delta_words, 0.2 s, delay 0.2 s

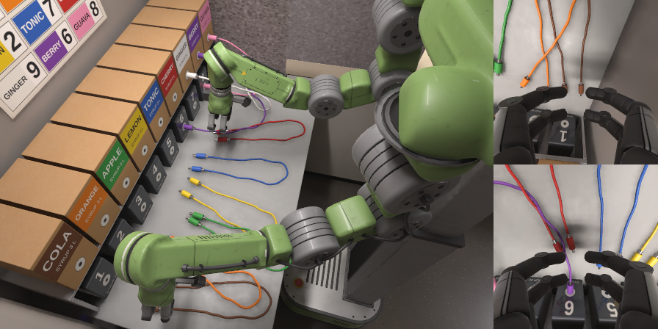R -117 754 676, -11 99 3, -17 1 -98, 24, tips 18 -20 130, 18 20 130, -18 20 131, -18 -20 131. L -213 720 152, -15 99 2, -7 1 -100, 24, tips 18 20 131, 18 -20 131, -18 -20 131, -18 20 131. Base. Camera 1721, -3 83 56, 100 4 0

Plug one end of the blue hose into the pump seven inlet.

R left 3 down 59 near 60 ccw 2 close 1t500500500i500500500m500500500r500500500 L right 1 away 1 tipaway 0 close 1t500500500i500500499m500500499r500500499 B500500500
